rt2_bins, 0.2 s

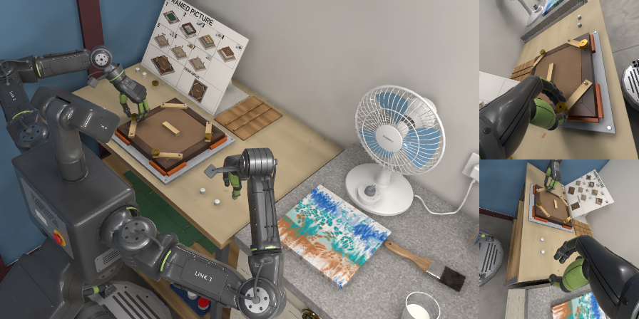R 331 -237 197, 0 0 -100, 49 87 0, 31, tips 15 24 124, 23 70 125, 6 70 125, -10 41 66, -21 39 59. L 408 296 64, 0 0 -100, -47 88 0, 17, tips 16 -31 124, 24 -63 125, 6 -64 125, -10 -40 59, -21 -40 54. Base. Camera -358 -825 1191, 55 46 -70, 70 -71 8

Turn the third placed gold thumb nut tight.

0 128 128 128 128 128 128 173 128 128 128 128 128 128 128 128 128 128 128 128 128 128 128 128 128 127 129 128 44 248 128 128 128 128 128 128 128 128 128 128 127 127 128 127 126 128 128 128
